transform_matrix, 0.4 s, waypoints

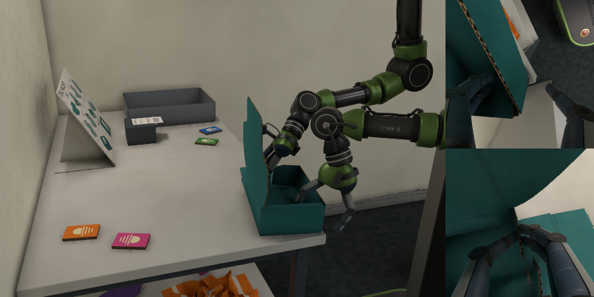R 480 -203 856, 55 -18 -82, -32 -95 -1, 0, tips 0 -8 143, 12 5 145, -12 7 146. L 417 40 839, 33 -2 -95, -76 59 -28, 86, tips 0 52 146, 12 -50 147, -12 -53 146. Base. Camera 890 810 1375, -26 -89 -38, -96 28 0
right matrix: 0.773 -0.316 0.550 0.480 -0.262 -0.949 -0.175 -0.203 0.577 -0.009 -0.817 0.856; gripper: 0.000; thumb: 0.000 -0.008 0.143; index: 0.012 0.005 0.145; middle: -0.012 0.007 0.146
left matrix: -0.566 -0.757 0.326 0.417 -0.805 0.592 -0.022 0.040 -0.176 -0.275 -0.945 0.839; gripper: 0.086; thumb: 0.000 0.052 0.146; index: 0.012 -0.050 0.147; middle: -0.012 -0.053 0.146
base: 0.000 0.000 0.000

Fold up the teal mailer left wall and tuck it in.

right matrix: 0.772 -0.318 0.550 0.480 -0.266 -0.948 -0.174 -0.202 0.577 -0.011 -0.817 0.841; thumb: 0.000 0.018 0.128; index: 0.012 -0.015 0.134; middle: -0.012 -0.018 0.132
left matrix: -0.800 -0.539 0.265 0.435 -0.568 0.822 -0.043 0.050 -0.195 -0.185 -0.963 0.844; gripper: 0.074; thumb: 0.000 0.044 0.146; index: 0.012 -0.043 0.147; middle: -0.012 -0.051 0.147
